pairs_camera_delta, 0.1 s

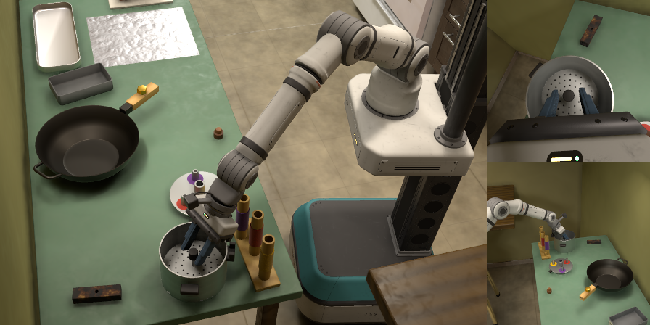R -111 199 1408, -44 81 38, -64 -58 51, 40. Camera 1250, 5 -69 -72

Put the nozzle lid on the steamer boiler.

position x=+1 y=-18 z=-19
